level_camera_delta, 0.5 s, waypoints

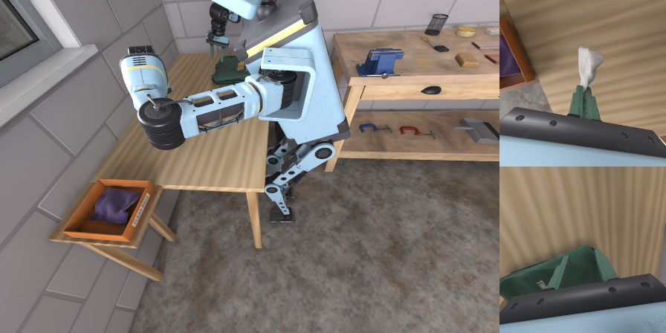R -219 490 1182, -25 97 2, -96 -25 11, 44. L -385 470 680, -14 99 2, 57 7 82, 3. Base. Camera 1481, -6 77 63, 100 8 0

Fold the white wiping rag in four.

R500500500500500500501 L457486418493533508497 B500500500
